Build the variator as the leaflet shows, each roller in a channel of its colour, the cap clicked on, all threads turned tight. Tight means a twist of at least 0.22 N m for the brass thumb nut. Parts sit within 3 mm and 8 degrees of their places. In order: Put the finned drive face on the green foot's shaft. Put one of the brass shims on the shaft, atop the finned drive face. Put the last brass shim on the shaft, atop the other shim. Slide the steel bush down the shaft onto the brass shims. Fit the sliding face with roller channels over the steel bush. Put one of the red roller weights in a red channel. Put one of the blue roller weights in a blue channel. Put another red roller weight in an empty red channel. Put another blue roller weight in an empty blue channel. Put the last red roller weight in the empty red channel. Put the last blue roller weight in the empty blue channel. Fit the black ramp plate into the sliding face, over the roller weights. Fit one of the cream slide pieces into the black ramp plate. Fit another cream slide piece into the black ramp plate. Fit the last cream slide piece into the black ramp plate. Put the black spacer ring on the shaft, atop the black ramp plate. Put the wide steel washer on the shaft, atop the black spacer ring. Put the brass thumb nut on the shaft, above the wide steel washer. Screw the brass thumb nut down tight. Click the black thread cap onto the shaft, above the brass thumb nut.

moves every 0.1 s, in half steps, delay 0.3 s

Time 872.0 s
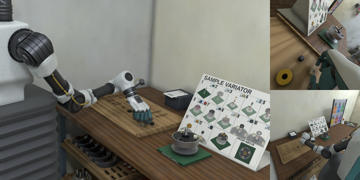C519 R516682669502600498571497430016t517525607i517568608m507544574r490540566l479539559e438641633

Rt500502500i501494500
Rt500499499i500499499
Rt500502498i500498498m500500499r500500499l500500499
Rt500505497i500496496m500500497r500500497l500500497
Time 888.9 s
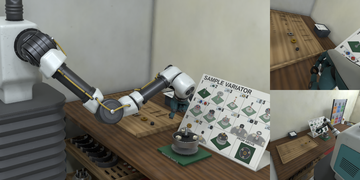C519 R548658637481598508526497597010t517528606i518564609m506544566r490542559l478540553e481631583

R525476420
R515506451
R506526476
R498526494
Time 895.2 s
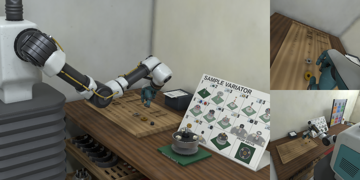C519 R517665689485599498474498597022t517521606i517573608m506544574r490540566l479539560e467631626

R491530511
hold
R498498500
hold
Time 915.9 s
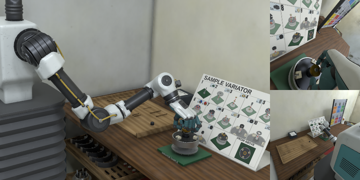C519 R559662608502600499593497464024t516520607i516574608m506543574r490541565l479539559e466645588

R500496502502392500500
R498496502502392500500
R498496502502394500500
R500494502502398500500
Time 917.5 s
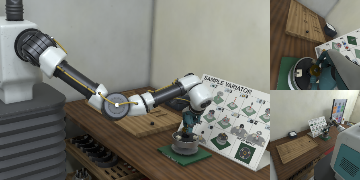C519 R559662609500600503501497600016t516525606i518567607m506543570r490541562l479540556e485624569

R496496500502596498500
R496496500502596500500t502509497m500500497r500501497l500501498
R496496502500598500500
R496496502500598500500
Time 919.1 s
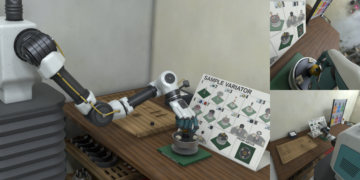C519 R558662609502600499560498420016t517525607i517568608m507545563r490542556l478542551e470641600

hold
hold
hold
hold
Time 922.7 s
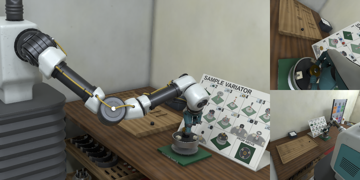C519 R559662609500600502514497599016t517525606i517567607m507544569r490540562l479540555e483625568

R496496502500596500500
R496496502500596500500i502490496m500500497r500501498l500501499
R496496502500598500500
R496496502498598500500t502508497m500501498r500501498l500501499
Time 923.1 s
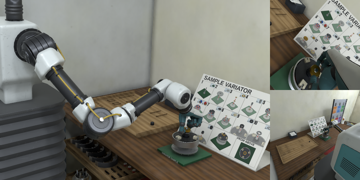C519 R559662609502600502570497571016t516525607i517568608m507544566r490541559l479540553e473633558

R496496502498598500500
R496496502498596500500
R494496502498596500500
R494496504498598502500
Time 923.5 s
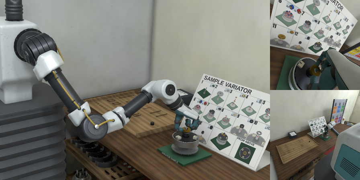C519 R559662608503600501599497513016t517525607i518568608m507544563r490542557l478541551e467642569

R496496504498598502500
R496496504498598502500
R496496504498596502500
R496496504500586502500
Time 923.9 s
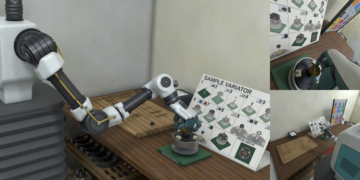C519 R559662608503600500582497443016t517525607i518568608m507545563r490542556l478541551e467644594

R496496504500568502500
R496496504500544502500
hold
hold
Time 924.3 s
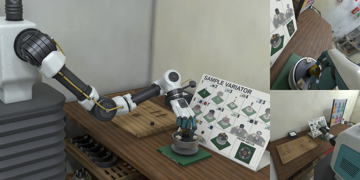C519 R558662609502600498538498408016t517525606i518567607m507545563r490542556l478541551e474635606

hold
Rt501506498i501493498r500501499l500501500
R498494502500498502500t500502499i500498499r500501500l500501500
R498494502500480500500t500499500i500501500r500499500l500499500
R498496502500458500500t500496501i500503500r500499500l500499500
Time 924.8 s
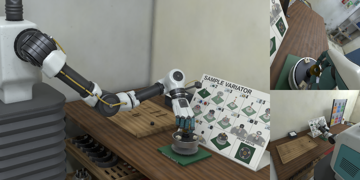C519 R558662609501600498530498405016t517525606i518568607m507545563r490542556l478541551e476633608

R498496500500428500500t500494500i500504500m500500501r500499501l500499501
R498496498498406500500i499504499m500499505r500499502
R498496496498394498500t499498499m500500506r500499506l501499505
R498498498500392498500m500500506r500499505l501499504
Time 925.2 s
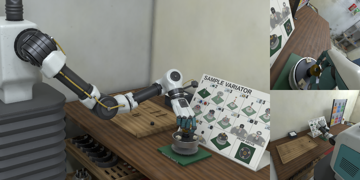C519 R558662609501600499547498412020t517522607i517571608m507545563r490542556l478541551e474635606

R498496500500392500500m500500506
R498496502500392500500m500499505r500500502l501499503
R500496502500392500500r500500502
R500496502502392500500r500500502
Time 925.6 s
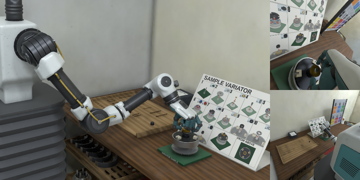C519 R559662609503600499593497464025t516519606i516574607m507544570r490540562l478540555e466644590

R500496500502392500500r500500502l500500502
R498496500502392500500r500500502
R498496500502398500500
R500494502502400500500t501503500i501497500
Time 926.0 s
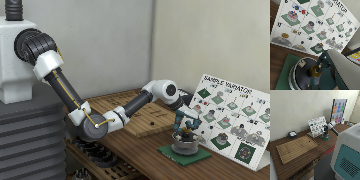C519 R559662609503600500589498545024t516519606i516574607m507543574r490540565l479539558e468639564

R500496502502400502500t501504500i501495500
R500496502502402502500
R500494504502412500500i500496500
R498494504502428500500i500496500
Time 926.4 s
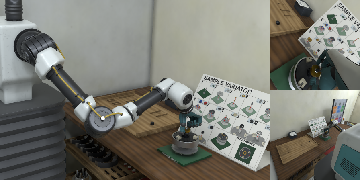C519 R559662609502600501547498588022t516521606i517573607m507543574r490540566l479539559e474632559

R496494504500452500500t499498500i500496500
R496496502500478500500t499500500i500499500
R496496500500506500500t500505499i501497499m500500499r500500499l500501499
R496496498500528500500t500509497i501494497m500500497r500500497l501500497
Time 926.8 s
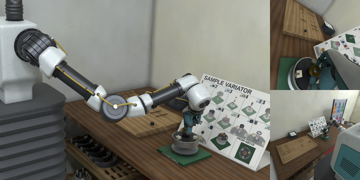C519 R559662610500600503494497600018t517522606i517568607m507543574r490540566l479539559e485623570

R496496498498554500500t501507498i501495498l501500497
R496496498498578500500t501504499i501496499m500500497r500500497l501500497
R494496500500592500500m500500497r500500497l500500497
R494496500502596500500t501505498i501495498m500500497
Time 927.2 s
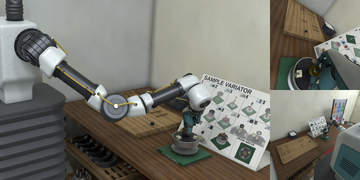C519 R559662609500600503501497600016t516524606i517567607m507543572r490540564l479539558e486623571

R496496502502596498500t501505498i500493497m500500497r500500497l500500498
R496498502500596498500t502506498i501492497m500500497l500501498
R496496502500596498500t502507498i501492497m500500497r499501497
R496496502500598500500m500500497l500501498
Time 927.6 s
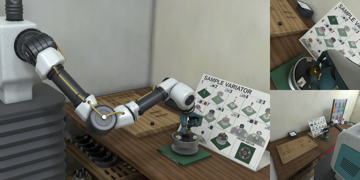C519 R559662609501600502558498582016t516525606i518568608m507543568r491540561l479539554e475631559

R496496502500598500500m500501498
R496496502498598500500r500501499l500501499
R496496502498598500500
R496496504498598500500
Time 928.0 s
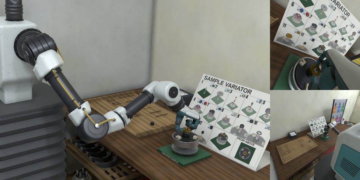C519 R559662608502600502595497530016t517525606i517568607m507543564r490541557l479540552e468640564

R496496504498598500500t501507497m500501499r500501499l500501500
R496496504498598502500
R496496504498598502500
R496496504498598502500
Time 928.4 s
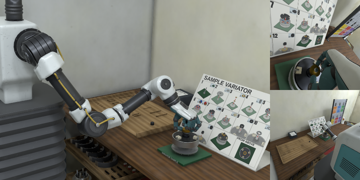C519 R559662608503600500594497465016t517525607i517568607m507544564r490541557l478541551e465645584

R496496504498586502500
R496496504498568502500
R496496502500542500500
R496496502500520500500
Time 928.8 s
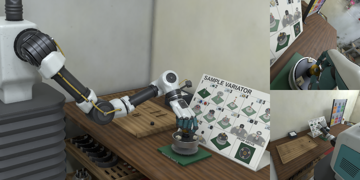C519 R558662609502600499553498415016t517525606i517568607m507545563r490542556l478542551e471639602

hold
hold
R498494502t501504499i501494498r500501500
R498494502500498502500t500501500i500498500r500501500
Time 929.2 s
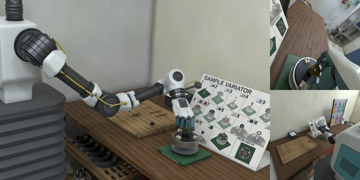C519 R558662609502600498530498405016t517525606i517568607m507545563r490542556l478542551e475633608

R498494502500480500500t500499500i500501500r500499500
R498496500500458500500t500496500i500503500r500499500
R498498500500428500500t500495500i500504499
R498498498500406500500
R498496498500396498500m500499502r500500501l500499501
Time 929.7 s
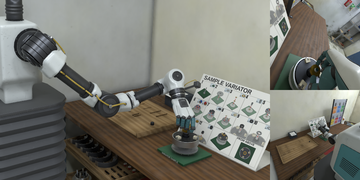C519 R558662609501600498538498407018t517524607i517570608m507545563r490542556l478542551e475633607

R498496498500392498500m500499505r500498503l500500503
R500496500500392498500m500500506r500499506l500499504
R500496500500390498500m500500506r500499504
R500496502500392500500m500500506r500500503l501497504
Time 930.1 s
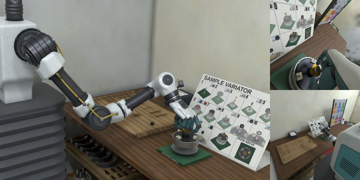C519 R559662609502600499589498455024t517520607i517574607m507544565r490541558l478541552e466644591

R498496502500390500500m500499505r500500502l501498503
R498496502502392500500r500500502l501499503
R500494502502392500500r500500502
R500494502502396500500r500500502
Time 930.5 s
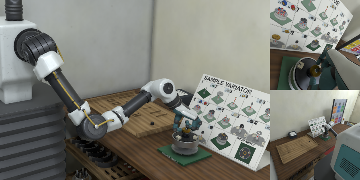C519 R559663609503600500598497518024t517520607i517574607m507544572r490540562l478539557e466644574

R500494502502398500500t500504500i500497501r500500502l500500501
R500496502502402502500t500506500i500495501
R500496502502402502500i500495500
R500494502502412502500t500500499i501495500
